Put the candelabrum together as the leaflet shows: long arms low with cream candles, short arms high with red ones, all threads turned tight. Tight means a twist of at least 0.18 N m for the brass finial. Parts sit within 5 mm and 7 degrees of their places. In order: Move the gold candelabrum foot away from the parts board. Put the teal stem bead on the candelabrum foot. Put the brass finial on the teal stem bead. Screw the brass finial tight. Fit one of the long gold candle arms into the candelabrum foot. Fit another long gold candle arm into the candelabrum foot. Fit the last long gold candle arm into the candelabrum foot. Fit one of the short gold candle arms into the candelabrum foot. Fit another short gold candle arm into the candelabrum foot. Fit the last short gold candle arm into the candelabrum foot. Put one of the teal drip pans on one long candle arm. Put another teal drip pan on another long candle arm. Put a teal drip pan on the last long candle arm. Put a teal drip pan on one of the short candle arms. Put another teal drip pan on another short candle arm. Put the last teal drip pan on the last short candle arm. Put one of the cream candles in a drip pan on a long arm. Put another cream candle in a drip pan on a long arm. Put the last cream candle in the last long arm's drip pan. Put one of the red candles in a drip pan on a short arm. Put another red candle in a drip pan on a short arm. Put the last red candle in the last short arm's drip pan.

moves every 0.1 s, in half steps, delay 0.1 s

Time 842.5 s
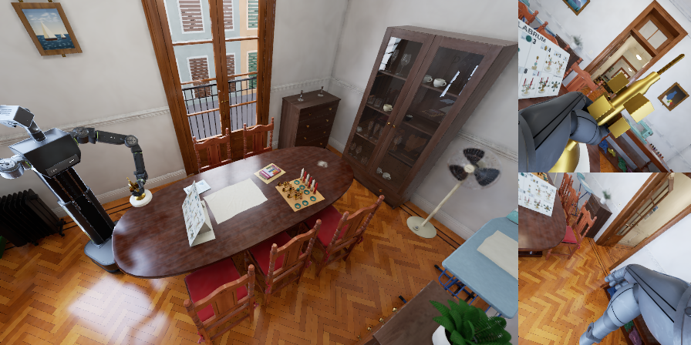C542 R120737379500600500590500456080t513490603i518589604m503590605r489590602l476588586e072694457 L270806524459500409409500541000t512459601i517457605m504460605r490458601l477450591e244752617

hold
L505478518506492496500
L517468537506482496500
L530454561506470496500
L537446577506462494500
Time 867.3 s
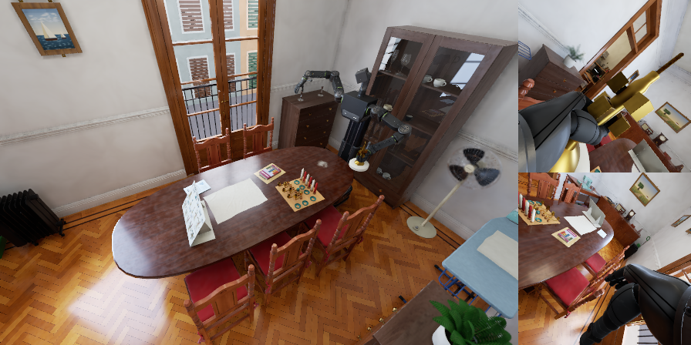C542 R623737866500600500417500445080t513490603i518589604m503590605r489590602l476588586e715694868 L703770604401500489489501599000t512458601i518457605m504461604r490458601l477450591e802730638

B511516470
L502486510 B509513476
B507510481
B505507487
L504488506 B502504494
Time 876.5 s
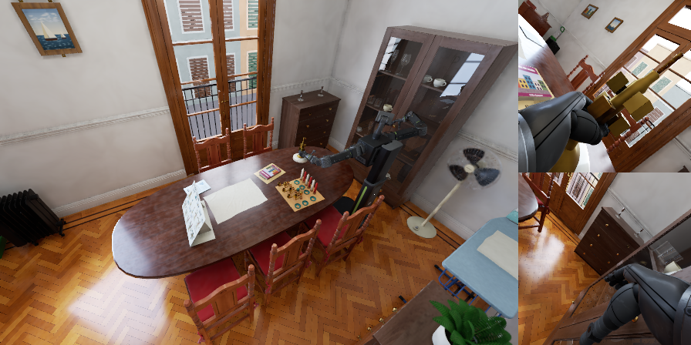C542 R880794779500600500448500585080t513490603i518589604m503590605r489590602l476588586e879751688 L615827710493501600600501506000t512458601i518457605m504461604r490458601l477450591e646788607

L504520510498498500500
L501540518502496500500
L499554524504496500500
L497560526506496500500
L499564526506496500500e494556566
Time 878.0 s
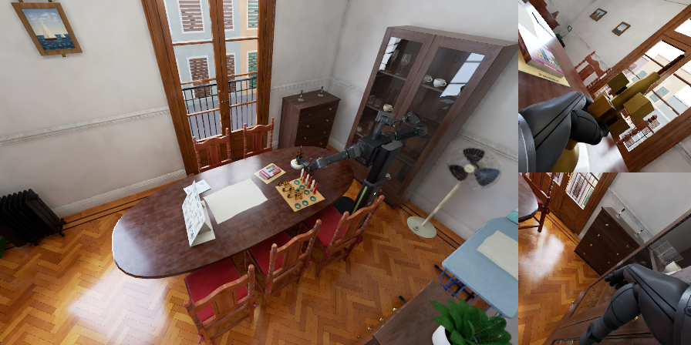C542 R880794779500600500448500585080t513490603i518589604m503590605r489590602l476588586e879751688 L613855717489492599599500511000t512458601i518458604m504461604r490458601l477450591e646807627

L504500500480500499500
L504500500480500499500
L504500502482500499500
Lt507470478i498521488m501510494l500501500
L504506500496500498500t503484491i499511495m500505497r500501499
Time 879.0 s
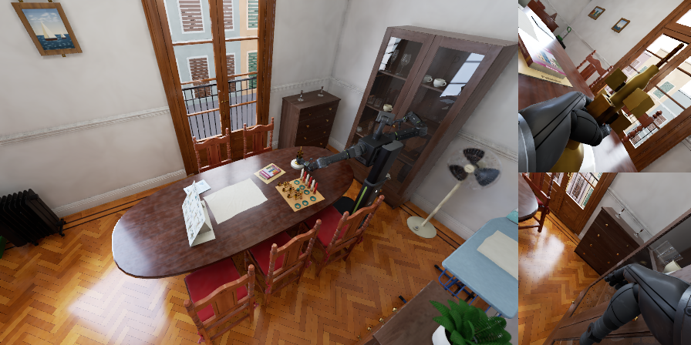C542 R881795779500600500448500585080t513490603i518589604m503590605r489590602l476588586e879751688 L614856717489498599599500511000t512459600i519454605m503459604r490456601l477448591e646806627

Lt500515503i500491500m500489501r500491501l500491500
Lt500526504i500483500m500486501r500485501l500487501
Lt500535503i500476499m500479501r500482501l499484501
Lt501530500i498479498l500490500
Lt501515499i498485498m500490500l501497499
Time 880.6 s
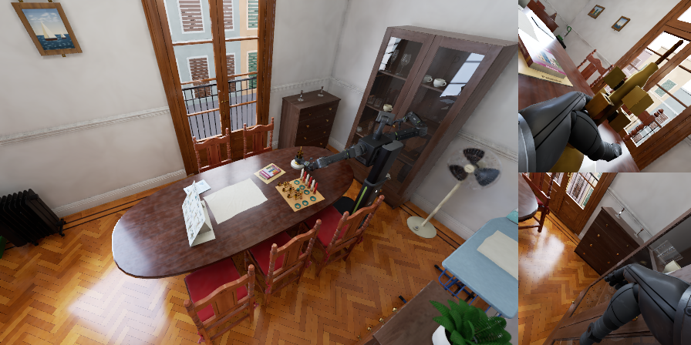C542 R881795779500600500448500585080t513490603i518589604m503590605r489590602l476588586e879751688 L614856717489500599599500511058t512496604i517425605m503425605r490424602l477424591e645806626

hold
hold
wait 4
L496500500
L494502500
hold
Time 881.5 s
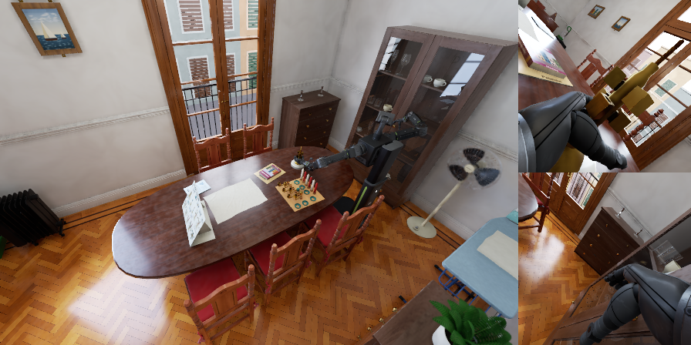C542 R881795779500600500448500585080t513490603i518589604m503590605r489590602l476588586e879751688 L614857717489500599599500511074t512504604i518417605m503417605r490417602l477417589e645806627

hold
hold
L503498478
L505498456
L506498434
L509498420
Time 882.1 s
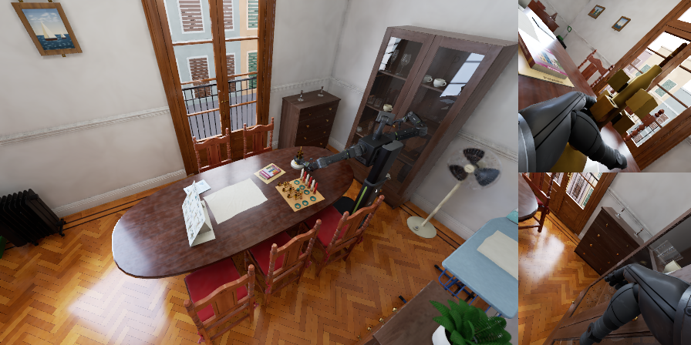C542 R881795779500600500448500585080t513490603i518589604m503590605r489590602l476588586e879751688 L614857713489500599599500511074t512504604i518417605m503417605r490417602l477417589e646804623

L509496412
L511492412
L511476414
L509458420
L508452434
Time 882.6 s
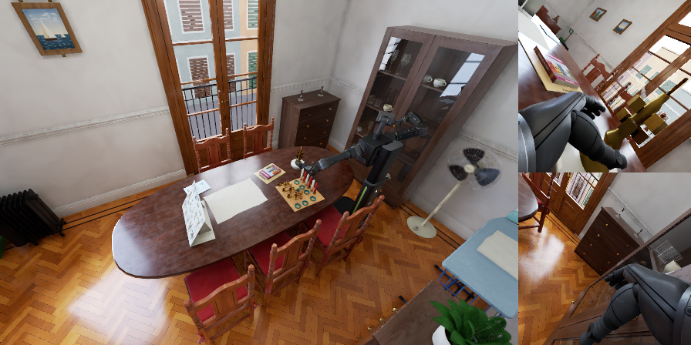C542 R881795779500600500448500585080t513490603i518589604m503590605r489590602l476588586e879751688 L616855696489501599599500511074t512504604i518417605m503417605r490417602l477417589e647797611

L506458450
L503474470
hold
hold
hold
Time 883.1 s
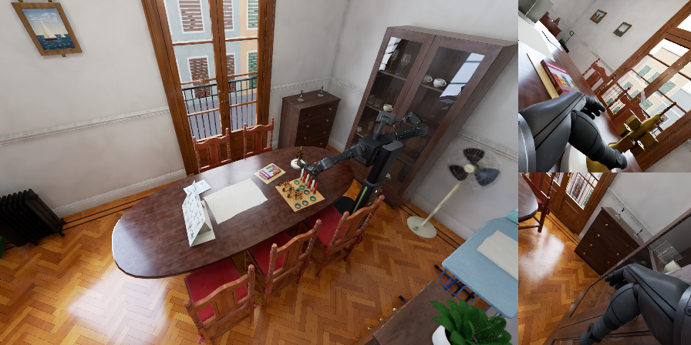C542 R881795779500600500448500585080t513490603i518589604m503590605r489590602l476588586e879751688 L617848687489500599599500511074t512504604i518417605m503417605r490417602l477417589e648791605

L500476500
L498448498
L490412494494502500500
L478386485486504500500
L459374473472508499500e553404416
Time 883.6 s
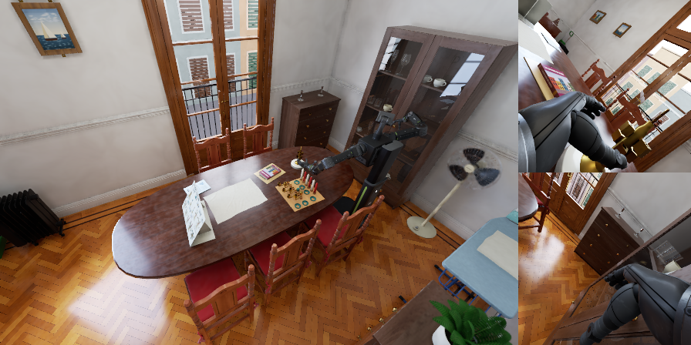C542 R881795779500600500448500585080t513490603i518589604m503590605r489590602l476588586e879751688 L616839687489502599599500511074t512504604i518417605m503417605r490417602l477417589e650782598

L439376460460512501500
L420392445446516500500
L402410433434518500500
L390428426426520502500
L382442424422520503500
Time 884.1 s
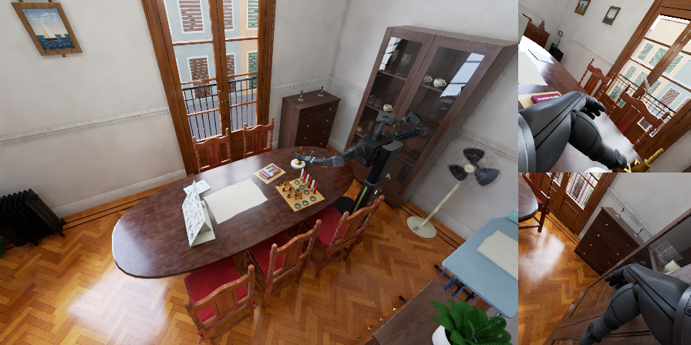C542 R881794778500600500448500585080t513490603i518589604m503590605r489590602l476588586e879751688 L601817677499536593600502501074t512504604i517417605m503417605r490417602l477417589e662765585

L380450424420520507500
L378454424418518509500
L378458424418518513500
L380460426419516515500
L384464430423516517500
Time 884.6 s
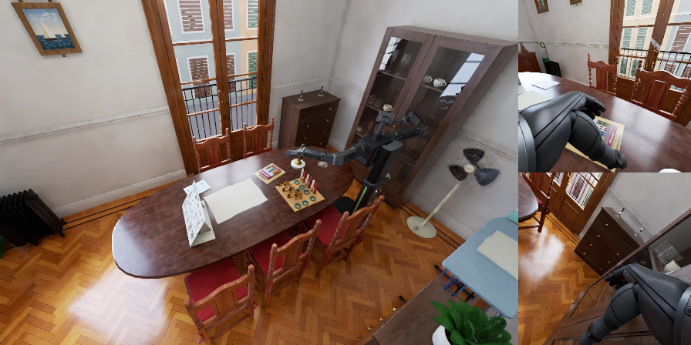C542 R881794778500600500448500585080t513490603i518589604m503590605r489590602l476588586e879751688 L575808661506582557598504483074t512504604i517417605m503417605r490417602l477417589e656767592

L394468434427514518500
L416482443442510514500
L439492458458506511500
L467498477474502507500
hold
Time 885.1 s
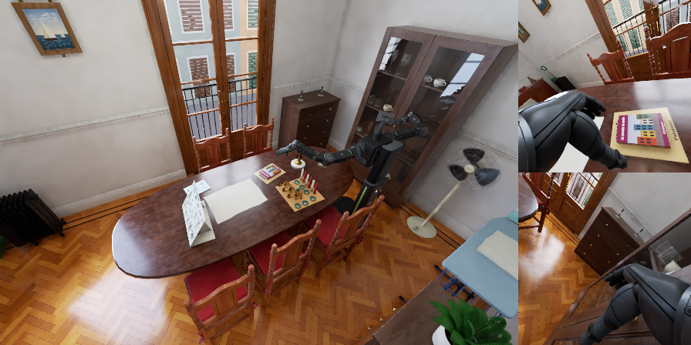C542 R880794779500600500448500585080t513490603i518589604m503590605r489590602l476588586e879751689 L556803648500598518596505472074t512504604i517417605m503417605r490417602l477417589e645782609

hold
hold
hold
hold
L500500500
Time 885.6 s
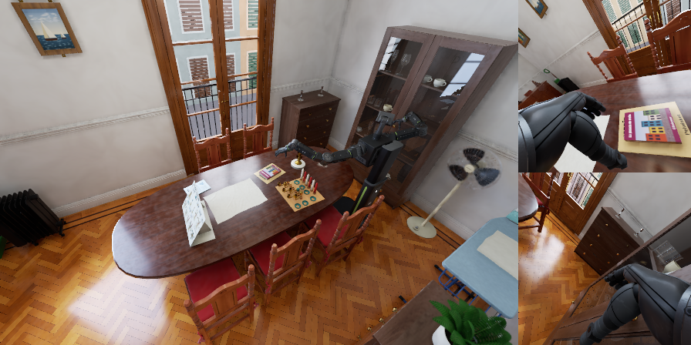C542 R881794779500600500448500585080t513490603i518589604m503590605r489590602l476588586e879751688 L555803647498599514596505472074t512504604i517417605m503417605r490417602l477417589e645782610

hold
L498494500500502502500
L494484500498504506500
L486466500496506514500
L478448497493508524500e495506520
L470432489491508532500e495512524
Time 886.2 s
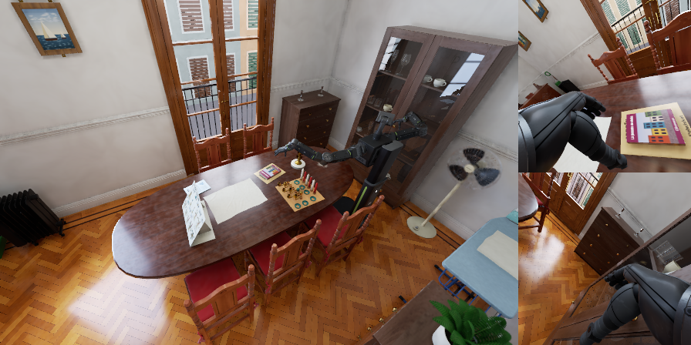C542 R881794779500600500448500585080t513490603i518589604m503590605r489590602l476588586e879751688 L553799647494599512595510469074t512504604i517417605m503417605r490417602l477417589e644783612

L467422477489506538500e491514530
L463420459487502540500e493518534
L464426441483498537500e493518542
L469446419481492533500e488524550
L475472405479488525500e490526554
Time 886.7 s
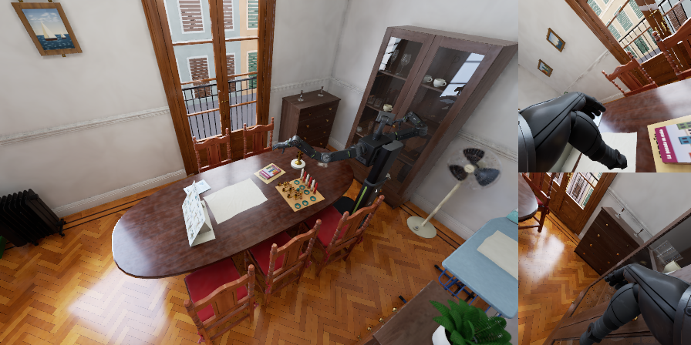C542 R881794779500600500448500585080t513490603i518589604m503590605r489590602l476588586e879751688 L545783640468595504588531465074t512504604i517417605m503417605r490417602l477417589e642786620

L482510393478484513500e494526552
L491550394478484501500e494526554
L501588402476486489500e496526554
L513620420477490477500e500526556
L524642443479496469500e500526554
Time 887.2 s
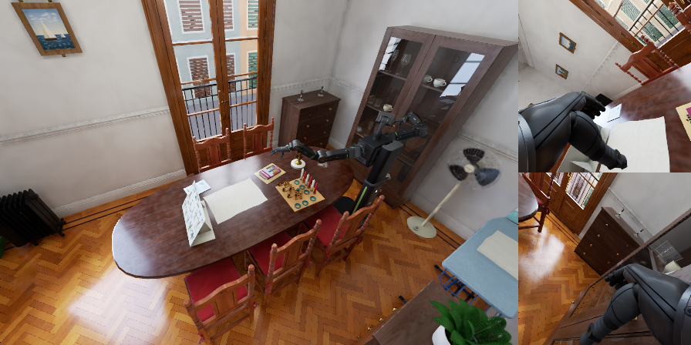C542 R881794779500600500448500585080t513490603i518589604m503590605r489590602l476588586e879751688 L542790618464592488590531468074t512504604i517417605m503417605r490417602l477417589e641791631

L533650465481502463500e502522552
L539646485483506463500e502520550
L540630503485510465500e503518542
L536608511489512470500e505512534
L530580513493510476500e503506524
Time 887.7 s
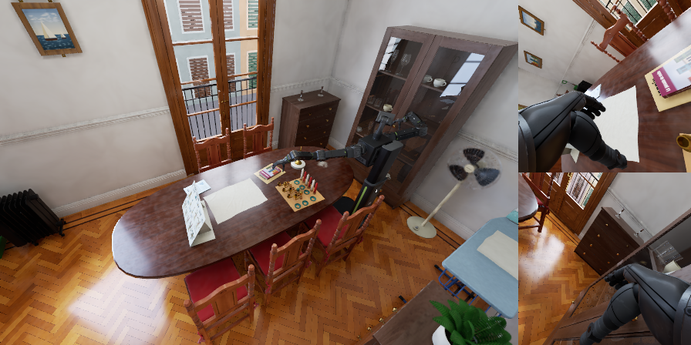C542 R881794779500600500448500585080t513490603i518589604m503590605r489590602l476588586e879751688 L549820613485596478593506463074t512504604i517417605m503417605r490417602l477417589e642796640

L520548509495506484500e501502516
L512522504
hold
hold
hold
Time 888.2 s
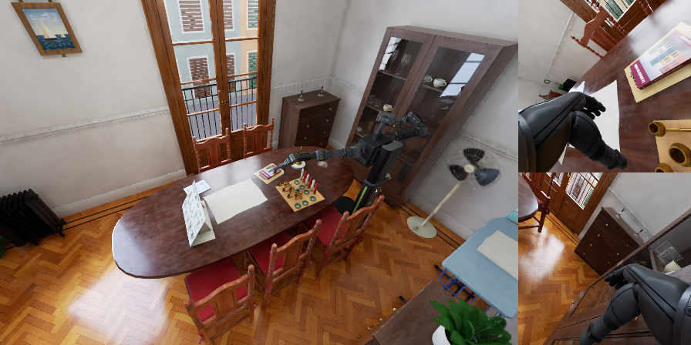C542 R881794779500600500448500585080t513490603i518589604m503590605r489590602l476588586e879751688 L552828614493597475591496459074t512504604i517417605m503417605r490417602l477417589e642796643

hold
L500496496
L502486488498500502500
L505472472496500504500e494478502
L510456454494500504500e494462504
L518444435492500504500e492444504
L531442415490502502500e492434498
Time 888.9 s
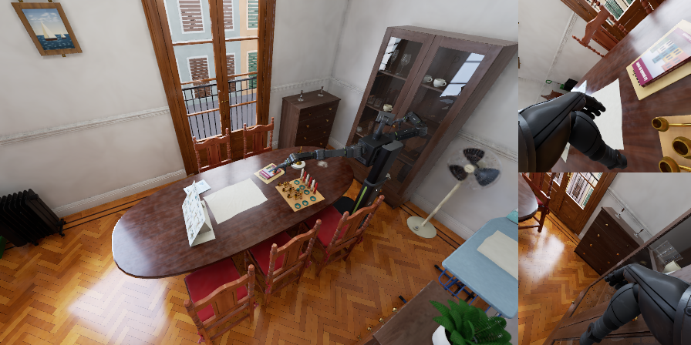C542 R881794779500600500448500585080t513490603i518589604m503590605r489590602l476588586e879751688 L553823609491596473591497459074t512504604i517417605m503417605r490417602l477417589e641791643

L547448404490504498500e490420492
Re500500500 L565466398492506490500e494410486
L583492405497512482500e501402478
L597520421503520476500e505402466
L606546447509530472500e509406458
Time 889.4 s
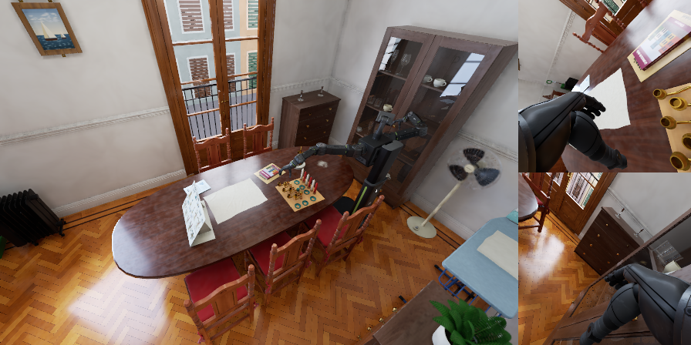C542 R881794779500600500448500585080t513490603i518589604m503590605r489590602l476588586e879751688 L565816589494595468589491456074t512504604i517417605m503417605r490417602l477417589e640772640

L609564482515542470500e516412454
L608574516519552471500e520416449
L600576549525562475500e522428445
L590570573527570481500e524438441
L577556587528572487500e524452445
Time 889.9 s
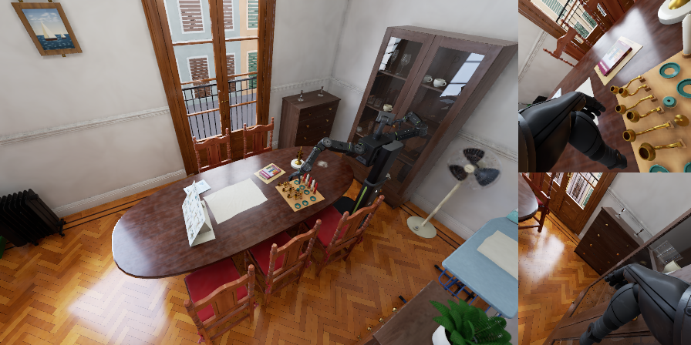C542 R881794779500600500448500585080t513490603i518589604m503590605r489590602l476588586e879751688 L587830589503598480566483427074t512504604i517417605m503417605r490417602l477417589e644755629

L563542592528568493500e522462449
L551528586526560499500e519472457
L538518571522550503500e515480464
L526510551516536503500e511488474
L515504531510522500500
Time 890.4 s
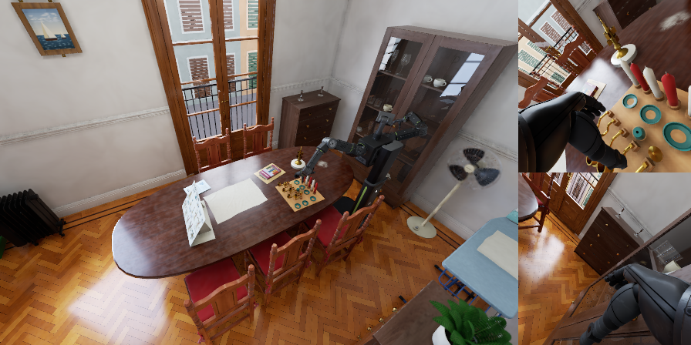C542 R881794779500600500448500585080t513490603i518589604m503590605r489590602l476588586e879751688 L599838607500600497527497404074t512504604i517417605m503417605r490417602l477417589e648749621

L508500514506510500500
hold
hold
L500500498
hold
hold
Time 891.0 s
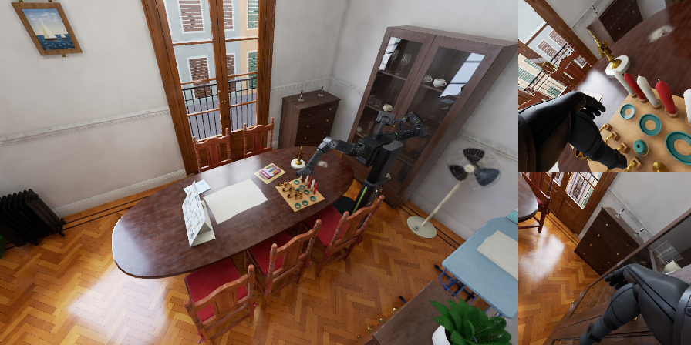C542 R881794779500600500448500585080t513490603i518589604m503590605r489590602l476588586e879751688 L600838610500600500521500402074t512504604i517417605m503417605r490417602l477417589e648749620

Lt500501500i500499500r500501500
Lt500503500i501497500m501498501r499516498l500506502
Lt500505499i502495499m501496500r500540485l503528502
Lt500505499i502495499m502494500r502545464l505547485
Lr502529460l505540465
Lr502510473l502520461
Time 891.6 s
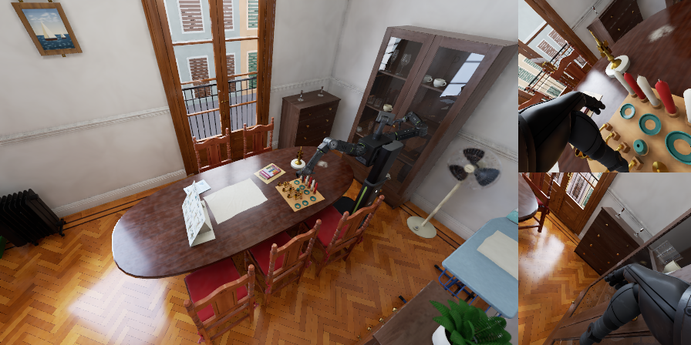C542 R881794779500600500448500585080t513490603i518589604m503590605r489590602l476588586e879751688 L600838610500600500521500402080t512510603i520411604m505411605r491465570l481465575e648749620

hold
hold
L500516500t500493501i500505501m500503500r500500496
L500536498t500489501i500510501m500508500
L498562496t500488501i500513501m500512500
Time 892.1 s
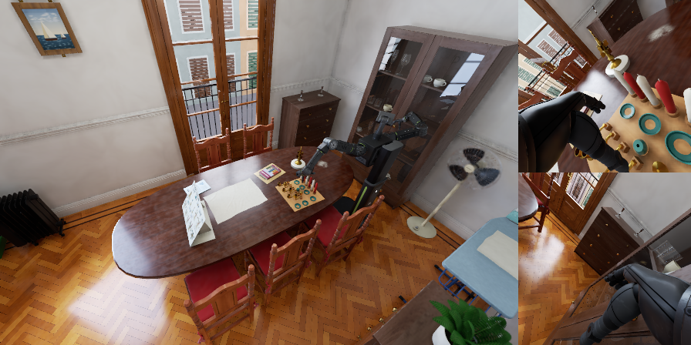C542 R881795779500600500448500585080t513490603i518589604m503590605r489590602l476588586e879751688 L600841610500600500521500402076t512504604i520417605m505414605r492466557l482467550e648751619

L498582496t500488500i500512500m500512500
L498592494t500490500i500510500m500512500r500500499
L498588494t500495500i500504500m500505500
L498572494t500497500i500503500m500505500
L498552496t500495500m500502500
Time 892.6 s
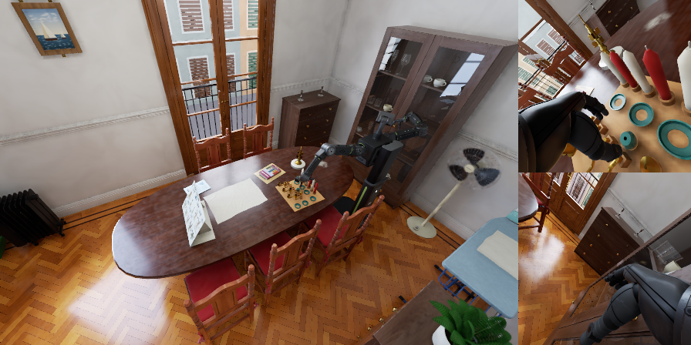C542 R881794778500600500448500585080t513490603i518589604m503590605r489590602l476588586e879751688 L599858609500600500521500402050t512492605i520430606m505428605r492466556l482467550e645763613

L500528498t501485498i500506499m500506499r500500498l500500498
Lt500497500i500501500m500502500r499500500l500500499
Lt500504500r500500501
L500500500r500500501l500500501
Lm500499500
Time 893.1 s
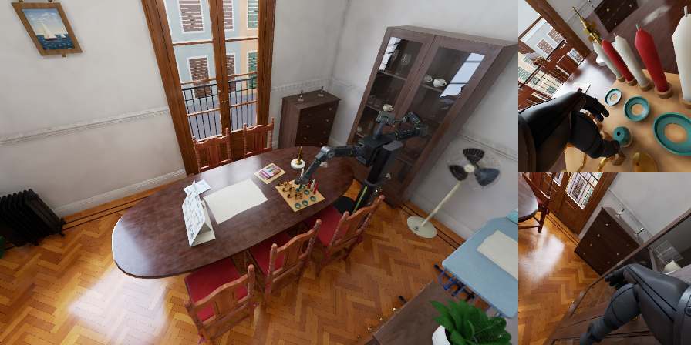C542 R881794779500600500448500585080t513490603i518589604m503590605r489590602l476588586e879751688 L599862608500600500521500402044t513488604i520432606m505432605r492466556l482467550e645766612

hold
L500508500
L502524498500498500500
L502538498
L502546496
L500546498
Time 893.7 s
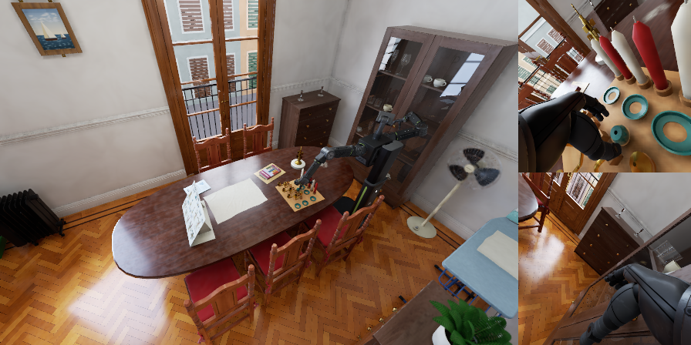C542 R881794779500600500448500585080t513490603i518589604m503590605r489590602l476588586e879751688 L599866608500600500521500402046t513490604i520432606m505431605r492466556l482467550e646770609

L500542498
L500532500
hold
hold
hold
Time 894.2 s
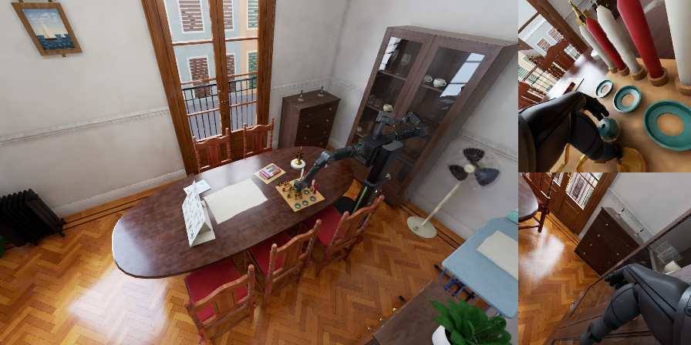C542 R881794779500600500448500585080t513490603i518589604m503590605r489590602l476588586e879751688 L599873608500600500521500402045t512490604i520432606m505431605r492466556l482467550e646776606

hold
Lt500494500i500505500m500505500
hold
Li500505500m500505500
Lt500496500i500505500m500505500
Lt500496500i500506500m500505500
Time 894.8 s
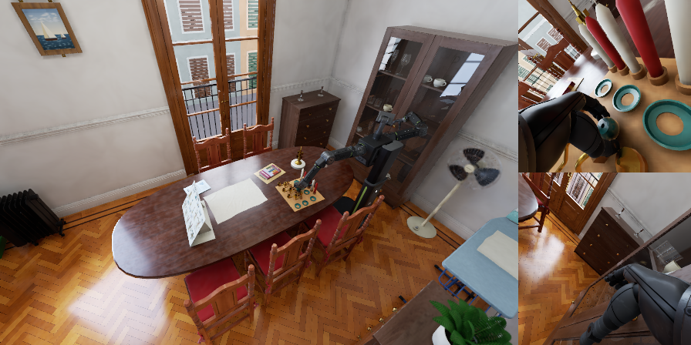C542 R881794778500600500448500585080t513490603i518589604m503590605r489590602l476588586e879751688 L599873608500600500522500402034t512484604i520437606m505437605r492466556l482467550e646776606

Li500506500m500505500
Lt500496500i500506500m500505500
Lt500501500i500501500m500502500
Lt501494499i500503499m500502499
Lt501488497i499506498m500504498r500500498l501500498
Lt502483496i499508498m500506498
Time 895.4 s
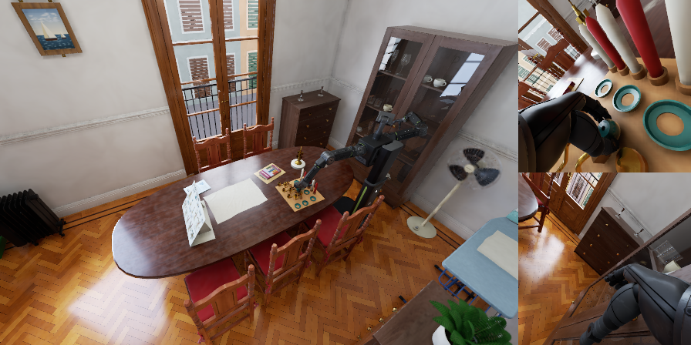C542 R881794779500600500448500585080t513490603i518589604m503590605r489590602l476588586e879751688 L599873608500600500522500402028t513482605i520442606m505442605r492466556l482467550e646776606

Lm500506498r500500497
Li499508498m500507498l501500498
Lt501485497r500500498
Lr500500498l500500498
hold
Lr500500498l500500498
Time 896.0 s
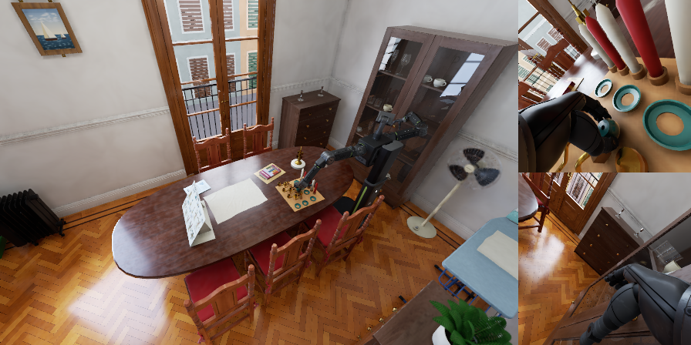C542 R881794778500600500448500585080t513490603i518589604m503590605r489590602l476588586e879751688 L599873608500600500522500402026t513481605i520442605m505442605r492467551l482467546e646776606

hold
Lt500485496r500500498l500499498
hold
L500492500
L500478500r500499499l500499499
L500456502
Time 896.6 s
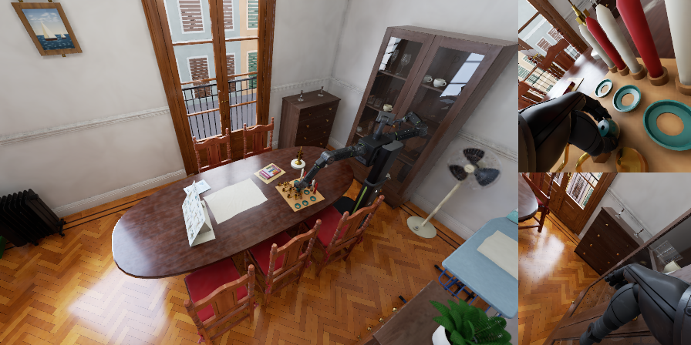C542 R881794778500600500448500585080t513490603i518589604m503590605r489590602l476588586e879751688 L599872608500600500522500402026t512480604i520442605m505442605r492466549l482466544e646775607

L502434506e495440532
L505414520e497420544
L507398544t501485496r499499499l500499500e502402556
L510398570e510394564
L513408594500498498500
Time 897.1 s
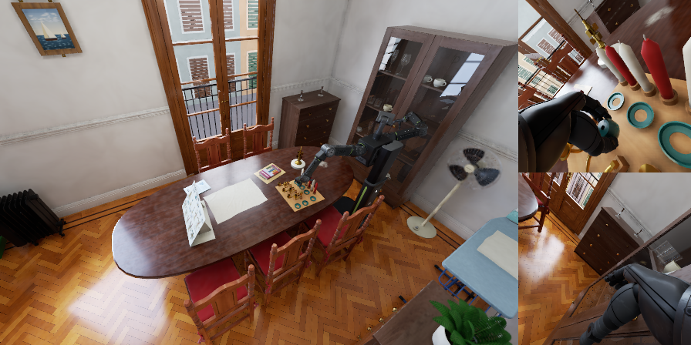C542 R881794778500600500448500586080t513490603i518589604m503590605r489590602l476588586e879751688 L600855614499600500522500402026t512480604i520442605m505442605r491465548l482465543e646758617

L516422611500496498500
L518430621
L518434625500498498500
L520436627500498498500
L520438627
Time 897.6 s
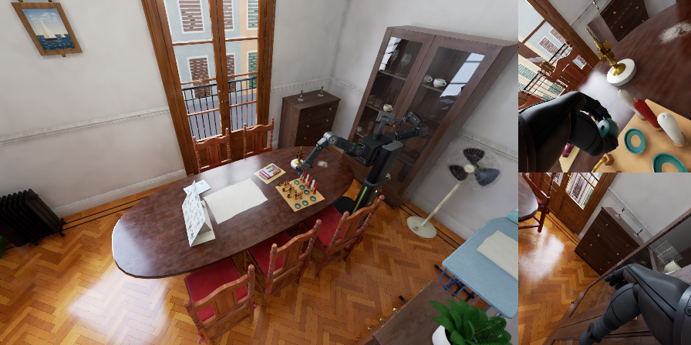C542 R881794779500600500448500585080t513490603i518589604m503590605r489590602l476588586e879751688 L603840639500600499524499403026t512480604i520442605m505442605r491465547l482465543e651740632

L520438625500498498500e540440565
L518438625502496500500e542446563
L516436623e546450566
L516436623502496500500e548456572
L518436623e550462572
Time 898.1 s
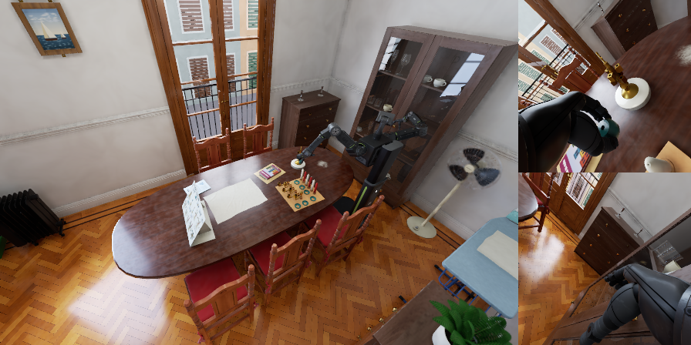C542 R881795779500600500448500585080t513490603i518589604m503590605r489590602l476588586e879751688 L607826665500600499527500404026t512480604i520442605m505442605r491465547l482465543e660728647

L518436623e551468578
L518438623500498500500e559480598
L518438623500496500500e566492616
L518438625e566500610
L518444623
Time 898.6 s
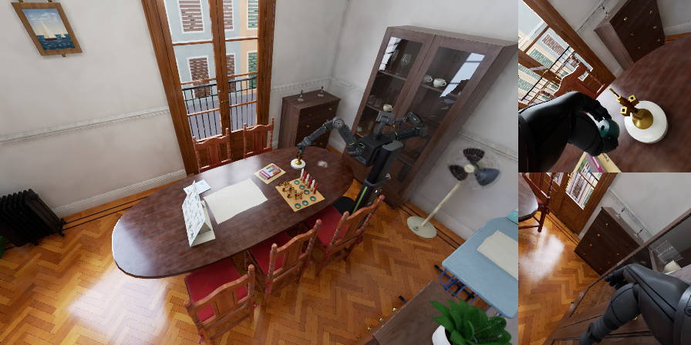C542 R881795779500600500448500585080t513490603i518589604m503590605r489590602l476588586e879751688 L611813692500600499529499404026t512480604i520442605m505442605r491465547l482465543e673724668

L516452615502498500500
L513474590
L508504556
L503520526
L500520508
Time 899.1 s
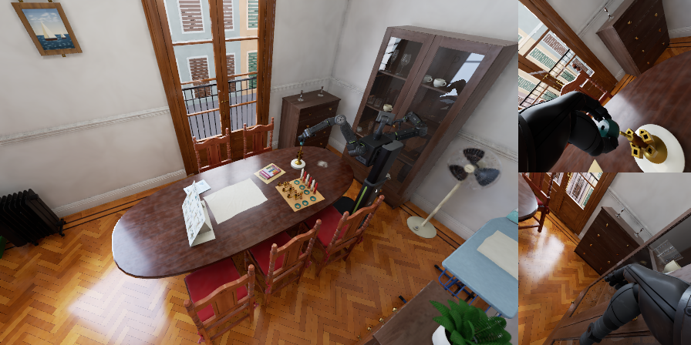C542 R881795779500600500448500585080t513490603i518589604m503590605r489590602l476588586e879751688 L614809710500600499530499405026t512480604i520442605m505442605r491465547l482465543e680726678

hold
hold
hold
hold
hold
hold
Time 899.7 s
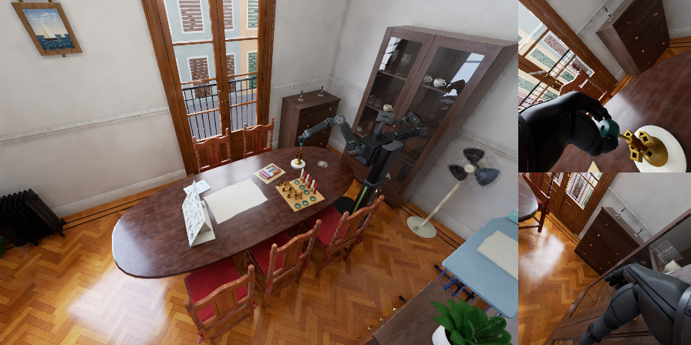C542 R881795779500600500448500585080t513490603i518589604m503590605r489590602l476588586e879751688 L614810710500600499530500405026t512480604i520442605m505442605r491465547l482465543e679727679

hold
L498500496
hold
Lt502485496r500499499
L500498496
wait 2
L502504496
L504508494
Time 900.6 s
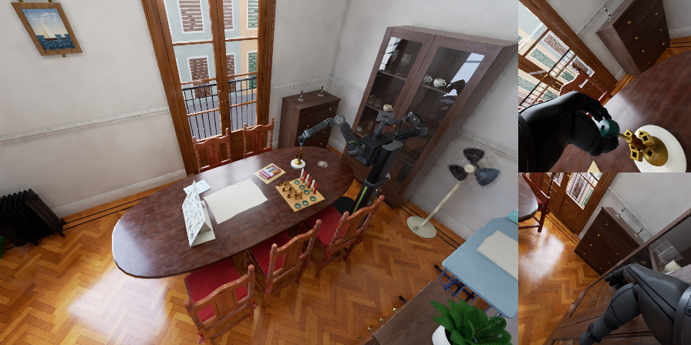C542 R881795779500600500448500585080t513490603i518589604m503590605r489590602l476588586e879751688 L614810710500600499530500405026t513480604i520442605m505442605r491464547l482465543e679727678

L504508494
L502506494
L500504496
L498506498
L498508498
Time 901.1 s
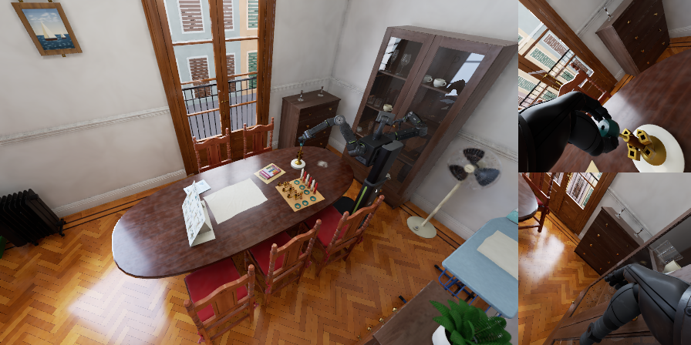C542 R881795779500600500448500585080t513490603i518589604m503590605r489590602l476588586e879751688 L614812709500600499530500405026t513480604i520442605m505442605r491464547l482465543e679727678

L498510498
L500508496
hold
hold
L500500498
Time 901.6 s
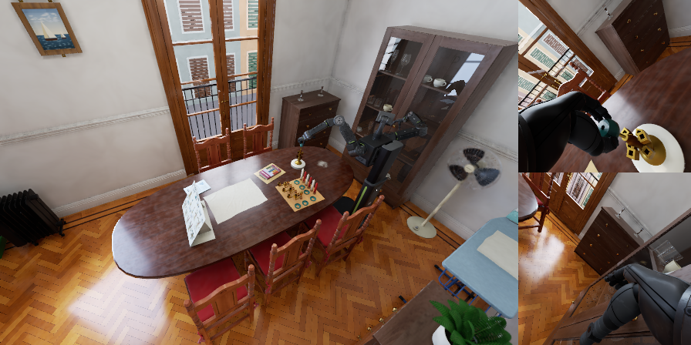C542 R881795779500600500448500585080t513490603i518589604m503590605r489590602l476588586e879751688 L614814709500600499530500405026t513480604i520442605m505442605r491464547l482465543e678728679

hold
hold
L500516498
L500532498e484510497
L498546496
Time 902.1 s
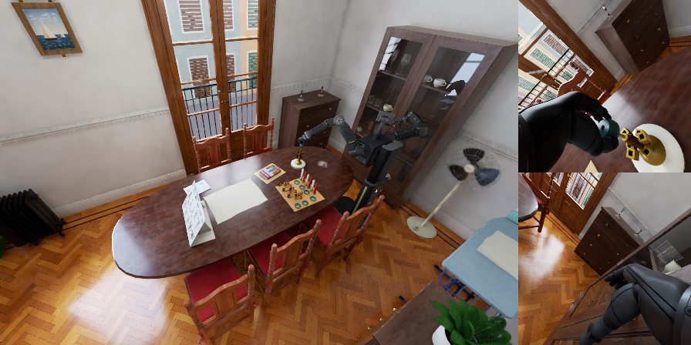C542 R881795779500600500448500585080t513490603i518589604m503590605r489590602l476588586e879751688 L614815709500600499530499404026t513480604i520442605m505442605r491464547l482465543e677729679

L498548496
L500540496
L500528498
hold
hold
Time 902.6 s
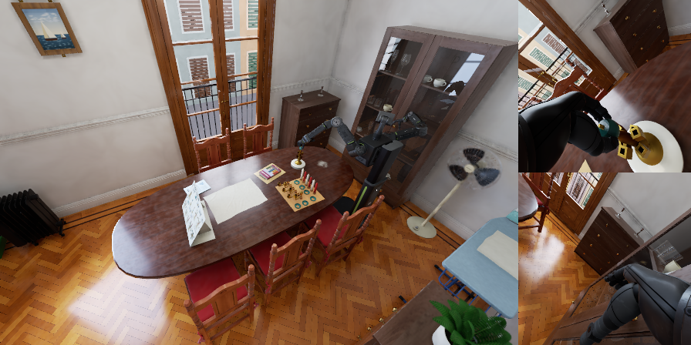C542 R881795779500600500448500585080t513490603i518589604m503590605r489590602l476588586e879751688 L614823709500600499530499404026t513480604i520442605m505442605r491464547l482465543e673732679

hold
Lt500485496m500508497
hold
hold
L500500496t500492499i500504499m500504499
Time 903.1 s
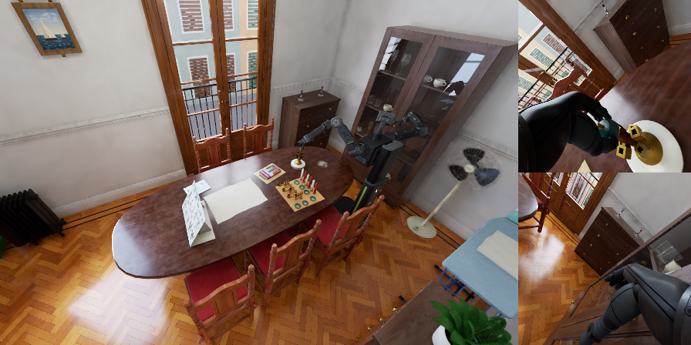C542 R881795779500600500448500585080t513490603i518589604m503590605r489590602l476588586e879751688 L614824709500600499530500405026t513480604i520442605m506442605r491464547l482465543e673732679

Lt501500500i500499500m499500500
Lt500501500m500499500
Lt500501500i500498500m500498500
Lt500502500i500498500m500498500
Lt500503500i500497500m500497500
Lt500507500i500492500m500493500r500501503l500502502
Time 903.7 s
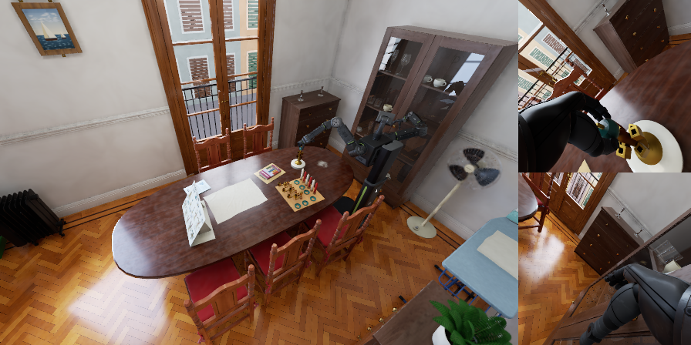C542 R881795779500600500448500585080t513490603i518589604m503590605r489590602l476588586e879751688 L614824709500600499530500405032t513484605i520439606m505438605r491464547l482465543e673732679

Ll500501502
Lt500504500r500501506l501502504
Lt500501500i500499500l500500503
Ll500500502
Lr500500502l500500501
